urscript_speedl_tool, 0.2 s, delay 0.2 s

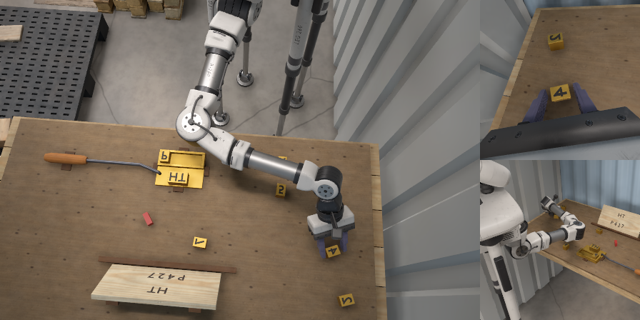R 256 1052 132, 18 77 -62, -96 0 -29, 50. Base. Camera 1878, 0 94 35, 100 0 0

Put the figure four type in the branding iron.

speedl(in_tool([0.014, 0.002, -0.017, 0.00, 0.00, 0.00]), a=5)
rq_move(255)
set_base([0.000, 0.000, 0.00])
